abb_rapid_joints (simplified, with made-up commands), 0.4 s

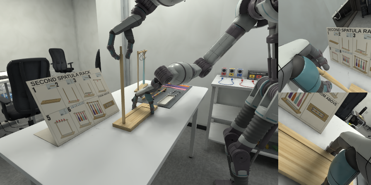R joints 47 -1 -64 77 -5 -85 75, 653 208 21, 1 0 -100, 97 -22 0, 106, tips 21 -5 153, 29 124 155, 5 121 155. L joints 117 64 -113 109 57 -78 93, 696 407 363, 0 -2 -100, -75 -66 2, 29, tips 22 -33 153, 34 -83 154, 9 -82 154. Torso joints 550. Base. Camera 420 1089 420, 27 -91 -30, -96 -28 -1
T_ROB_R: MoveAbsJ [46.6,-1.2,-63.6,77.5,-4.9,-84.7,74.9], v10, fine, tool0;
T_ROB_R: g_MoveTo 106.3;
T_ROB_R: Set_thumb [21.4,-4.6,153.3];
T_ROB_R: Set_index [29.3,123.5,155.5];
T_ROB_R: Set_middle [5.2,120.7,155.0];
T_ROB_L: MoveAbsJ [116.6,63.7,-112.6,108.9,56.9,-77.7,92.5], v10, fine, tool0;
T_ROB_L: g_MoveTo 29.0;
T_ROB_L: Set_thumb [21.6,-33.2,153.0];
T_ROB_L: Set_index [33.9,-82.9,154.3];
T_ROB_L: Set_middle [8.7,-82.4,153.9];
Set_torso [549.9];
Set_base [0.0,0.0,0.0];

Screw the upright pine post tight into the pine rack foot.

T_ROB_R: MoveAbsJ [46.7,-1.2,-63.5,77.1,-4.7,-84.6,74.8], v20, fine, tool0;
T_ROB_R: g_MoveTo 90.9;
T_ROB_R: Set_thumb [20.4,13.5,155.3];
T_ROB_R: Set_index [30.2,115.5,157.5];
T_ROB_R: Set_middle [6.2,112.8,155.0];
T_ROB_L: MoveAbsJ [114.1,52.2,-110.6,98.1,68.7,-103.0,130.7], v150, fine, tool0;
T_ROB_L: Set_thumb [21.5,-32.7,153.0];
Set_torso [548.5];
Set_base [0.0,-0.2,0.0];
